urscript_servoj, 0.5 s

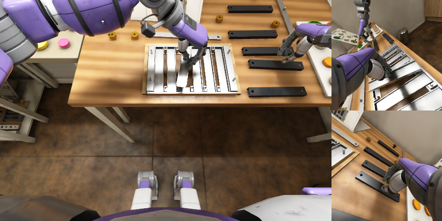R joints 119 85 -115 114 54 -44 48, 467 -381 52, 0 0 -100, 100 -5 0, 13, tips 16 33 125, 23 60 126, 6 60 125, -10 40 66. L joints 94 23 -83 92 94 -57 -32, 448 -75 53, -2 -3 -100, 7 100 -3, 0, tips 14 -43 124, 25 -52 125, 5 -54 125, -10 -43 56. Torso joints 457. Base. Head 0 69. Camera 131 0 436, 36 0 -93, 0 -100 0
servoj([2.0779, 1.4889, -2.0030, 1.9926, 0.9498, -0.7681, 0.8412]) # right
rq_move(222) # right
set_thumb([0.016, 0.033, 0.125]) # right
set_index([0.023, 0.060, 0.126]) # right
set_middle([0.006, 0.060, 0.125]) # right
set_ring([-0.010, 0.040, 0.066]) # right
servoj([1.6487, 0.4070, -1.4443, 1.6105, 1.6325, -0.9897, -0.5604]) # left
rq_move(255) # left
set_thumb([0.014, -0.043, 0.124]) # left
set_index([0.025, -0.052, 0.125]) # left
set_middle([0.005, -0.054, 0.125]) # left
set_ring([-0.010, -0.043, 0.056]) # left
set_torso([0.457])
set_base([0.000, 0.000, 0.0000])
set_head([-0.0010, 1.2003])

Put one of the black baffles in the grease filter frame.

servoj([2.0692, 1.4846, -2.0076, 1.9903, 0.9330, -0.7565, 0.8555]) # right
rq_move(160) # right
set_thumb([0.015, 0.021, 0.125]) # right
set_index([0.023, 0.073, 0.126]) # right
set_middle([0.006, 0.073, 0.125]) # right
set_ring([-0.010, 0.040, 0.065]) # right
servoj([1.6751, 0.4291, -1.4797, 1.6558, 1.5874, -0.9373, -0.4536]) # left
set_thumb([0.021, -0.081, 0.101]) # left
set_index([0.018, -0.032, 0.114]) # left
set_middle([0.005, -0.036, 0.114]) # left
set_torso([0.455])
